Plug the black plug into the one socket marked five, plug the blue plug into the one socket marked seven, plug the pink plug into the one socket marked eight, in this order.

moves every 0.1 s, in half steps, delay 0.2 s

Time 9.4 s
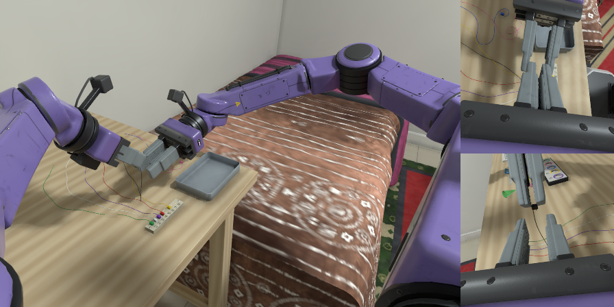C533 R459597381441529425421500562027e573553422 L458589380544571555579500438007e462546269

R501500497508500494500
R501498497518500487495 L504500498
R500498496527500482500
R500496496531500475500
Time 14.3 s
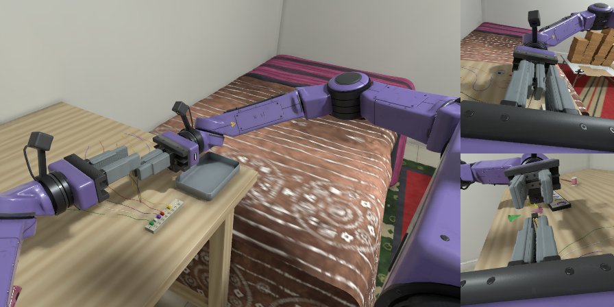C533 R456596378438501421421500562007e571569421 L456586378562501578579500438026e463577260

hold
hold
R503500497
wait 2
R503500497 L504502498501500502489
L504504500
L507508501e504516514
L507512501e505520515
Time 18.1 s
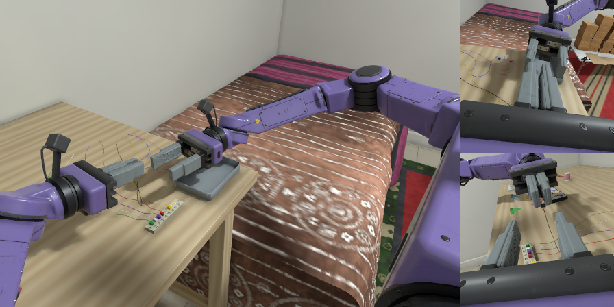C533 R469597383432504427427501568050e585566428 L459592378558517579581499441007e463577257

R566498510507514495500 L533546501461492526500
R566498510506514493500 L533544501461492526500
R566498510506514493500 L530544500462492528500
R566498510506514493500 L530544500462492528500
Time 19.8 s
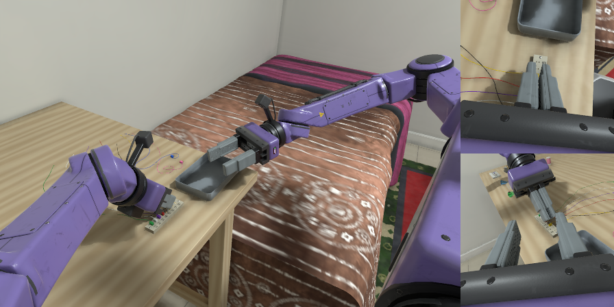C533 R496595388419517444443500582050e620559432 L471614378533573559587501450007e461558262

L501502497
hold
L501504497
L504506498
L504508498
L504510498
L502510499
L501510497
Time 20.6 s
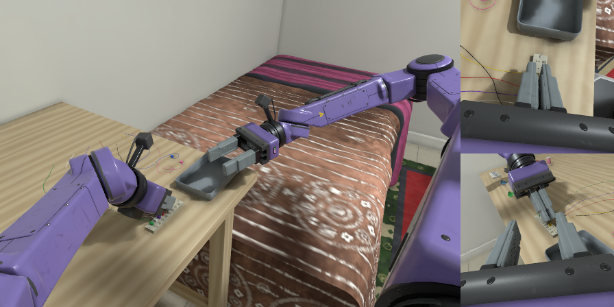C533 R495595388419517444443500582050e620559432 L471614378533573560587501450007e461558262

L502510499
L502512499
L502512499
L502510499
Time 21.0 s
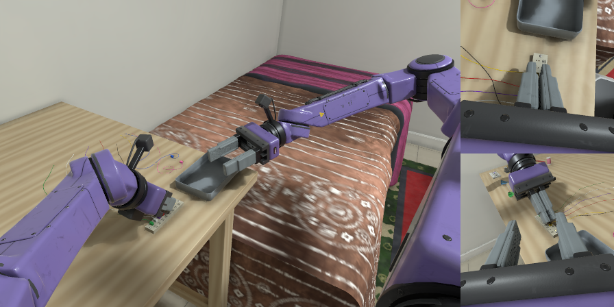C533 R496595388419517444443500582050e620559432 L472615378534573560587501450007e461559262

L502508499
hold
hold
R494504507503500497480 L502504499
R484506518506498493500 L502502499
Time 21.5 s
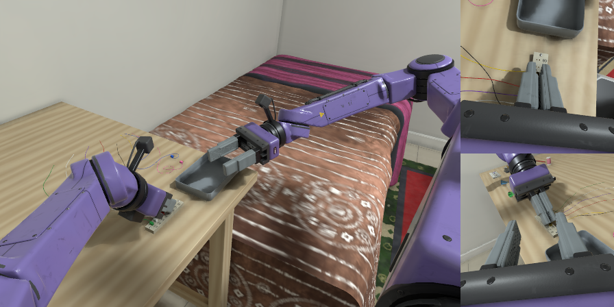C533 R496595388419517444443500582050e620559432 L472616378533573560587501450007e461559262

R470510537510496487500 L502500499
R456514554514492483500 L502500499498500501510
R441518574521490478500 L502500499501500502508
R431520587524490474500
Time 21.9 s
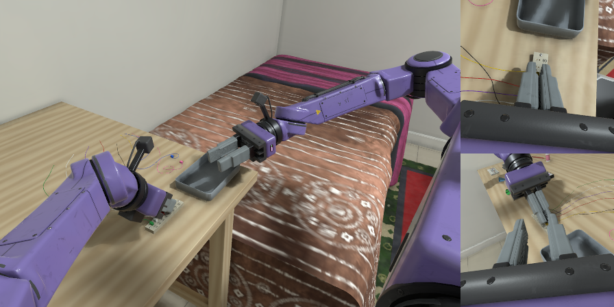C533 R494596390420519443442500582030e617557432 L472616378533573560587501450007e461559262

R426522594526488471500e375446479 L501496497
R423522598527488468500e367466471 L501492497500500500500
R424522599527488468500e359482462 L499482498502500499500
R426524599526490471500 L497476499505500496511
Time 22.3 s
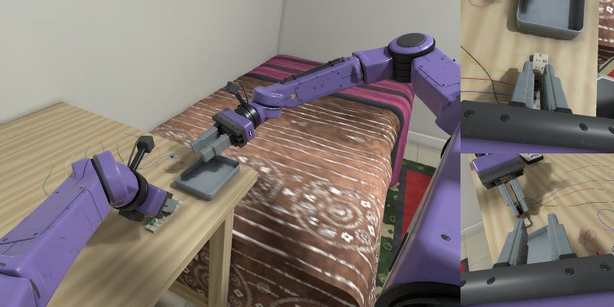C533 R483599404428537442437499578030e602547431 L472616378533573560587501450015e461559262

R432528589525492473500 L490468498512502493500
R443532573521492478500 L485464496518504487500
R460538553516494482500 L475462493527506482500
R473540534510496489500 L468460492533508476500
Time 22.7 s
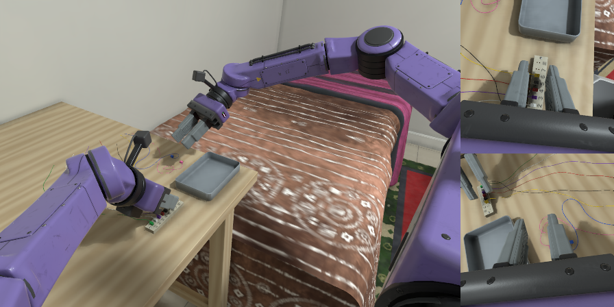C533 R471603421440557444431500573030e581545425 L471612378534571561587501450026e461558261

R488538516506498493500 L464462492539508474500
R498534505 L464462492542508472500
R504524498502500499500 L463462490544508472500
R505516496 L461460491544510470500
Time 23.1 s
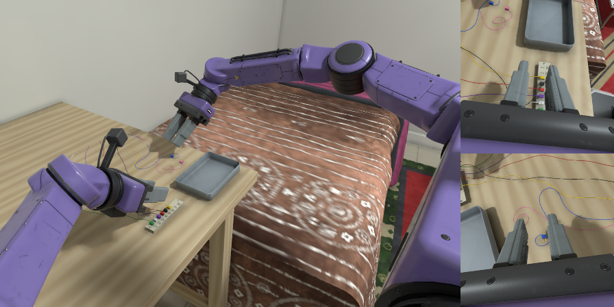C533 R464609429447566446429500570030e567553418 L466606377544556570585499447026e461565256

L460460489544510470500
L460460489542510472500
L463464490541508473500
L467468490536506478500
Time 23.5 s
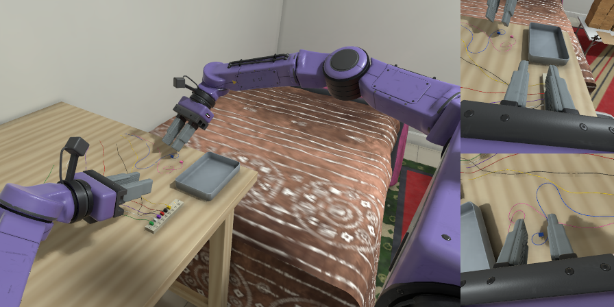C533 R464612429448566447429500570030e566555417 L459599376555530578582499442026e462574255

L476476491527504482500
L484482494520504487500
hold
hold
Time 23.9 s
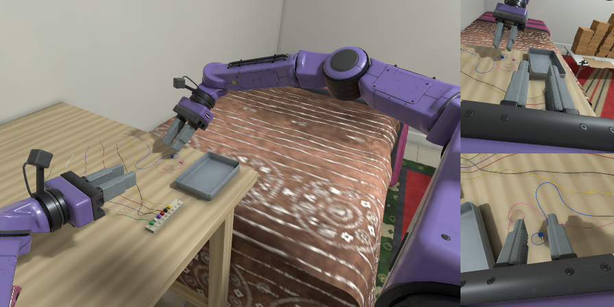C533 R464612429447566447429500570030e566555417 L454594375561508579579500439026e463580258

hold
hold
R505506496500500500495
R505512496
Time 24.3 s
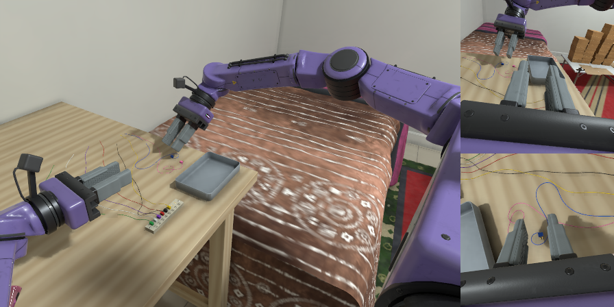C533 R464612429447566447429500570030e566555417 L452593374562500579579500438026e464581260

R505520496502500499495
R507526495
R507526495502498499496
R507524495
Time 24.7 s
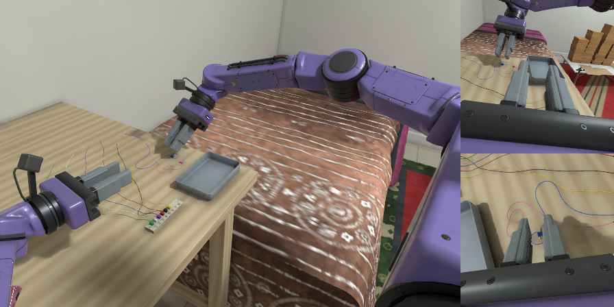C533 R464613429448566447429500570020e565556417 L452593374562500579579500438026e464581260

R505518496
hold
R507506495
hold
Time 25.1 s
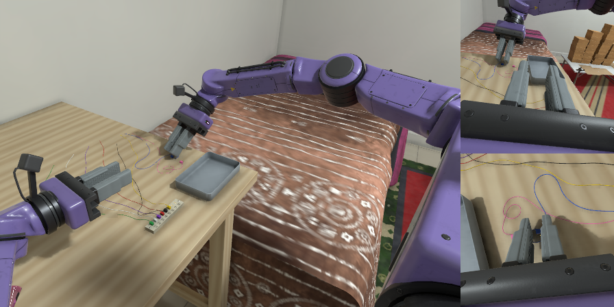C533 R464617429448567447428500570016e564558416 L452593375562500579579500438026e464581260

R507502495500500500495
R507500495
R507500495500500500497
hold
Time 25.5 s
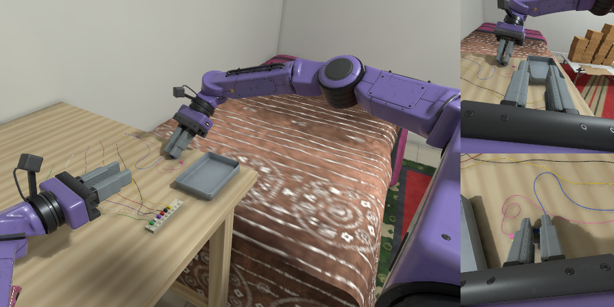C533 R464618429448567447428500570011e564559416 L452593374562500579579500438026e464581260

R507500495500500500497
hold
hold
hold
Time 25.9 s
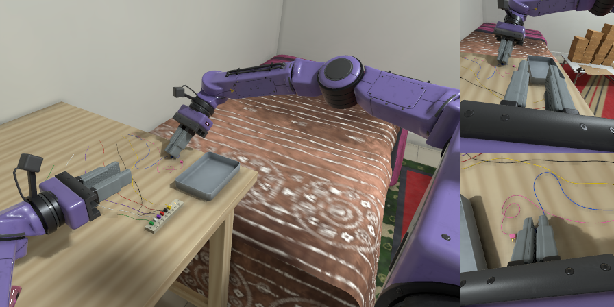C533 R464618429448567447428500570007e564559416 L452593374562500579579500438026e464581260

hold
hold
R508500494
hold
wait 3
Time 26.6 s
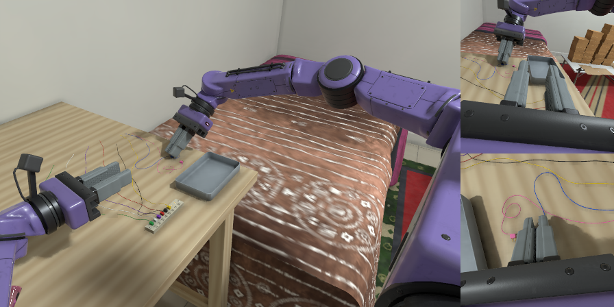C533 R464618429449567446428501570007e564559416 L452593374562500579579500438026e464581260

R507492495
R507484495
R506466493
R505454491499500503500
R504442479496500506500
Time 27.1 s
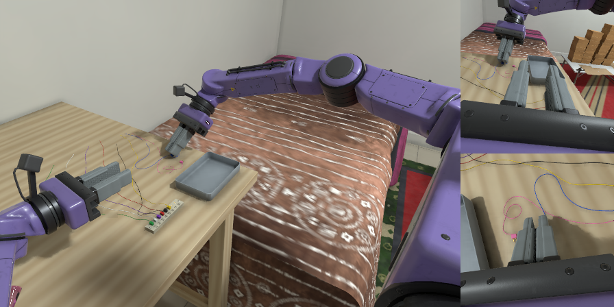C533 R464617429448567446428501570007e564558416 L452593374562500579579500438026e464581260

R502442466491498510500
R500446445483498516500
R495456425475496522500
R494466408468494527500
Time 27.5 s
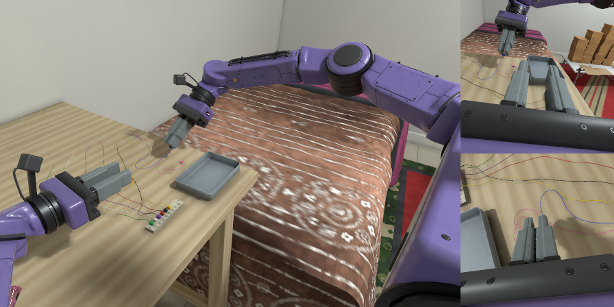C533 R464608426446564445428500569007e567552418 L452593374562500579579500438026e464581260

R495472399465492531500
R494474393464492531500 L506502504
R496476392462492532500 L510506509
R496474392462494532500e507562510 L518510516
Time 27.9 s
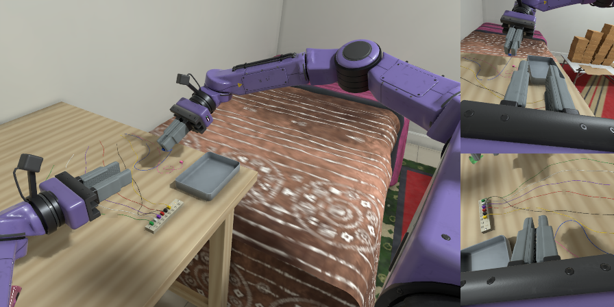C533 R462602412440545434426500567007e572552421 L452593374562500579579500438026e464581260

R497476394462494532500e502566504 L522512521
R497478405465494531500e495568498 L524510524
R498480416470494526500 L520508522
R500484436477496521500 L515506515
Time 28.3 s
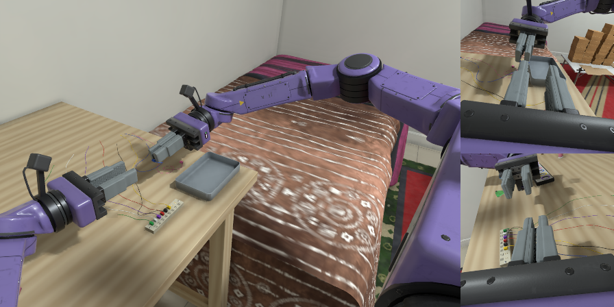C533 R461598395437519425423501564007e575559424 L454594377562500579579500438026e464582261

R501488453483498516500 L510502509
R501494473
hold
hold
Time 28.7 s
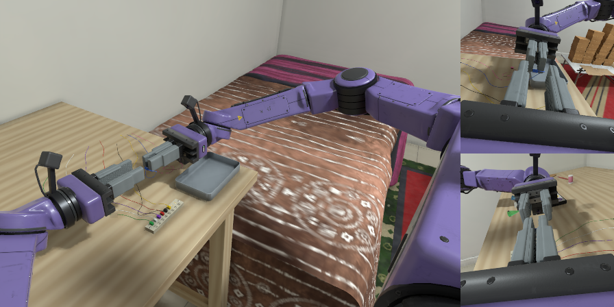C533 R460595385438502422422499562007e575567424 L457595380562500578578500438026e464583263

R503500497
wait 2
L504500500500500500489
L505502502
L509500505
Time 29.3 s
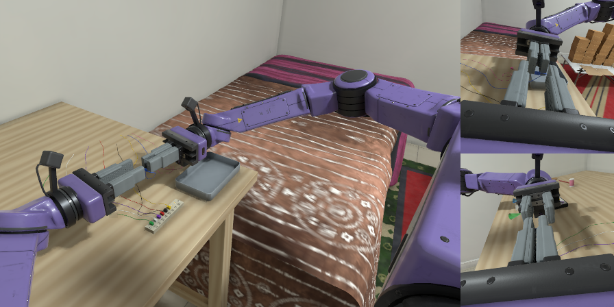C533 R460595384438500422422499562007e575568423 L457595380562500579579500438026e464583263

L512500508e504512520
L515500509503500501500
L515502509
L512502508
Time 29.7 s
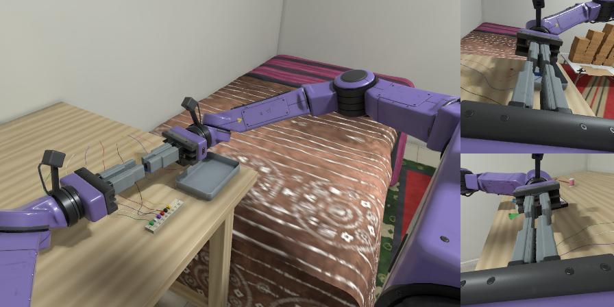C533 R460595384438500422422499562007e575568423 L457595381562500578578500438015e464583263

L510500507
L509500505
hold
hold
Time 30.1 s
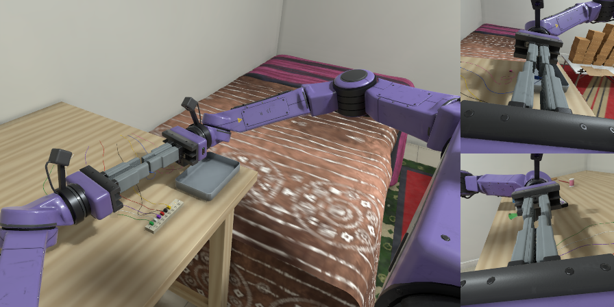C533 R460595384438500422422499562007e575568423 L459595383562500578578501438015e465585264

hold
L504500498500500500485
hold
hold
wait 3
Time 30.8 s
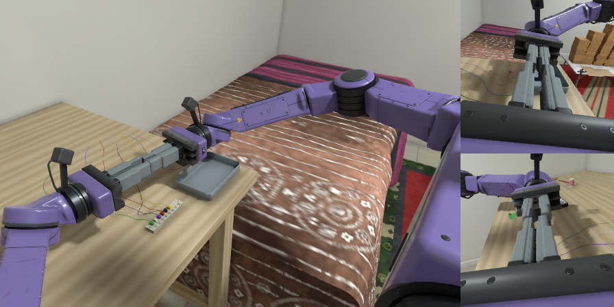C533 R460595384438500422422499562007e575568423 L460595383562500579579501438015e465585264

hold
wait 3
R504500498500500500513
hold
hold
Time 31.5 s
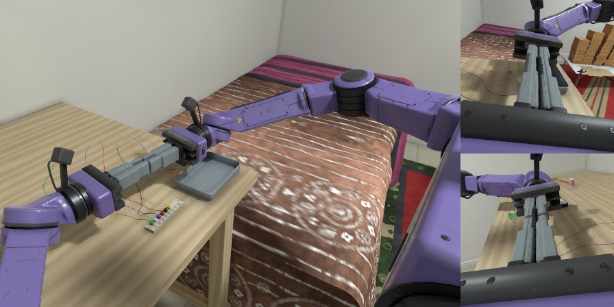C533 R460595384438500422422499562007e575568423 L460595383562500578578501438007e465585264

hold
R504502500500500500530
R506502504
R513502510 L504502498498500501500
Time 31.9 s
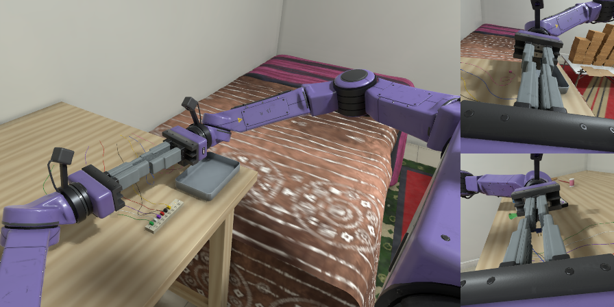C533 R460595384438500422422499562034e575568423 L460595383562500578578501438007e465585264

R520500515 L506506499495500504500
R531500521502502499500 L511510500488498507500
R541500523502504499500 L517516499480496513500
R550500519503508497500 L523520498471494519500
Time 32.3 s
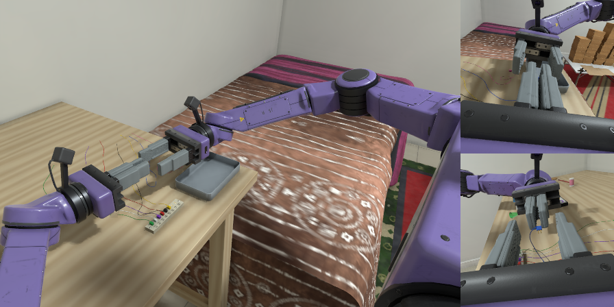C533 R462595386438500422422499562050e577567424 L460595383562501578578501438007e465585264

R557500516505510496500 L528526499464494522500
R562500512506512493500 L530528498461492526500
R563502509506514493500 L530532498459492527500
R564502507506514493500 L529532496458490528500
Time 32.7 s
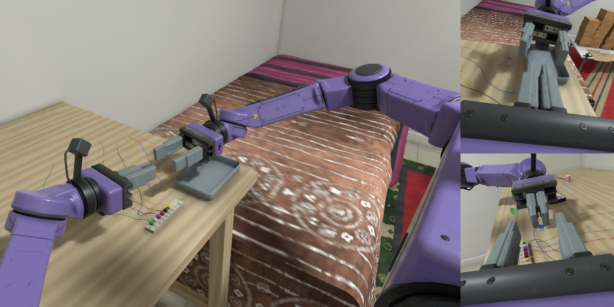C533 R470595389434503425425500566050e585565428 L463598384559520579580499440007e463580262

R564502507506516493500 L529532496458490528500
R565500508506516493500 L529530496458492528500
R567500508506516493500 L529530496458492528500
R567502508506514493500 L528530494458492528500
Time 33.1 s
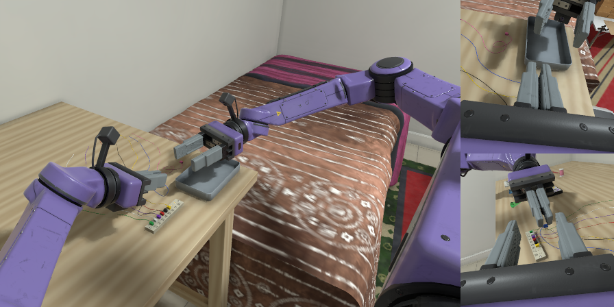C533 R478595390429507430430500571050e598562431 L467603383551543574583498444007e462571260

R566502506506514493500 L526530495460492524500
R562502507506514493500 L521530493468492521500
R557502505506512493500 L515528495476494515500
R546500506505510496500 L509526496485496511500
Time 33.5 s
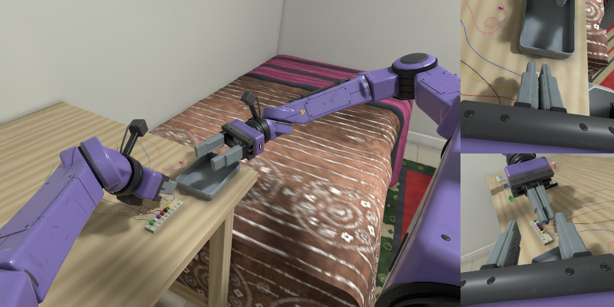C533 R490595392423513438438500578050e611559432 L472608383538568562586498449007e461561264

R534500502503506497500 L507522497492498506500
R522502501502504499500 L504516498
R513502499502502499500 L503512497498500501500
hold
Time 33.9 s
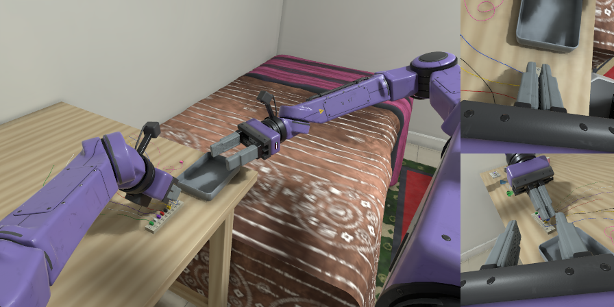C533 R497595393419517443442500582050e621558431 L474612382533576557587499451007e461557267

hold
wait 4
R501502502
hold
hold
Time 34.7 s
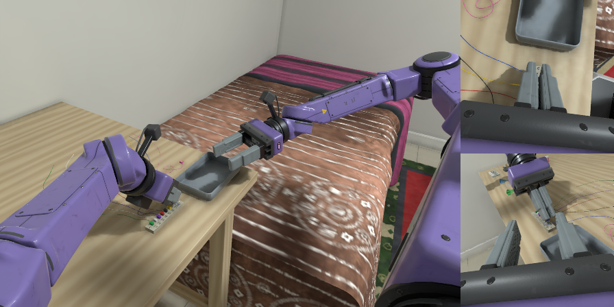C533 R498595393419517444443500582050e623558431 L474613382533576556587499451007e461557267

hold
L502502499
L502502499500502500500
L504504498497504499500
L504506498
L504508498497504499500
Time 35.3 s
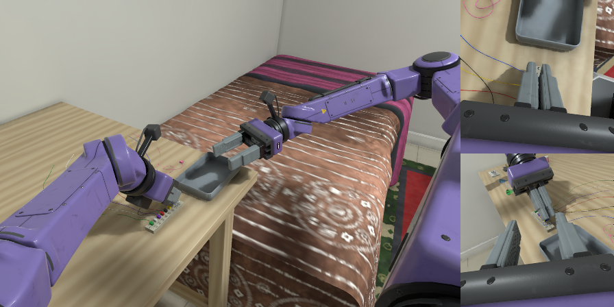C533 R498596393419517444443500582050e623558431 L474613382533576556587499451007e461557268

L504510498
R501500497 L504510498
L504510498
L502510499
